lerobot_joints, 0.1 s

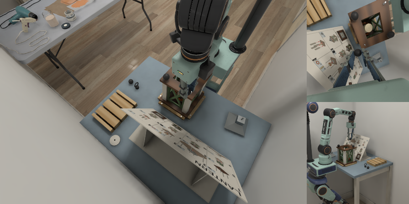R joints -3 8 12 94 0 83 -68, 425 108 271, -9 2 -100, -99 12 9, 26. Torso joints 284. Base. Camera 692 203 698, -33 -33 -88, -63 78 -6
{"j1.pos": -2.7, "j2.pos": 8.1, "j3.pos": 12.5, "j4.pos": 94.3, "j5.pos": 0.5, "j6.pos": 82.6, "j7.pos": -68.2, "grip.pos": 19, "t1.pos": 283.6, "forward.pos": 0.0, "left.pos": 0.0, "turn_left.pos": 0.0}

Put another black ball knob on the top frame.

{"j1.pos": -2.6, "j2.pos": 4.8, "j3.pos": 14.4, "j4.pos": 101.2, "j5.pos": -0.5, "j6.pos": 80.3, "j7.pos": -84.9, "grip.pos": 12, "t1.pos": 283.6, "forward.pos": -0.1, "left.pos": 0.0, "turn_left.pos": 0.0}
